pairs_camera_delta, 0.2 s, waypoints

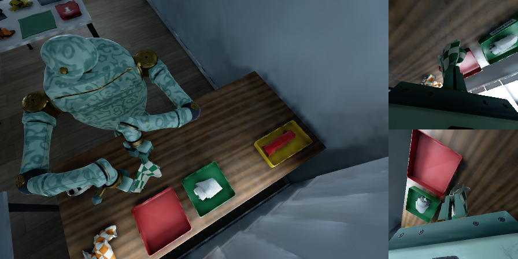R -269 249 749, 20 52 83, -92 -19 34, 9. L -226 139 800, 9 73 68, 93 19 -32, 3. Base. Camera 1005, 0 -42 -91

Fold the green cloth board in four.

R: position x=-2 y=+12 z=-8 rotation rx=-1.8 ry=+6.4 rz=+4.7 grip=-9 | L: position x=+14 y=+18 z=-11 rotation rx=-2.2 ry=+7.2 rz=+5.0 grip=-3 | base forward=+0 left=+0 turn_left=+0.0
